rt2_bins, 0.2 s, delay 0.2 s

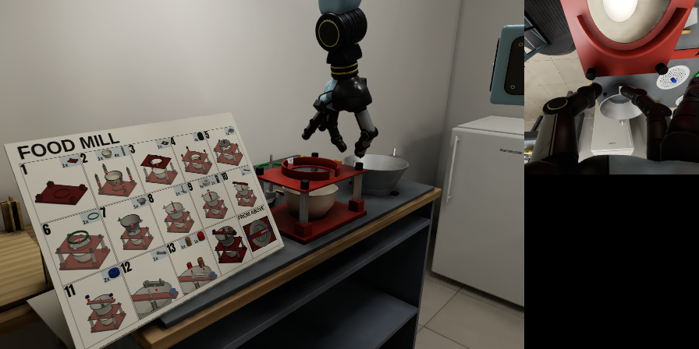R 453 -204 179, -5 -27 -96, 92 -39 6, 31, tips 0 -28 176, 30 124 157, 0 26 178, -30 124 157. Base. Camera 174 722 393, 47 -83 -29, -87 -50 0

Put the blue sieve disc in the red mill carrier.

0 151 105 114 137 125 132 203 128 128 128 128 128 128 128 128 128 128 128 128 128 128 128
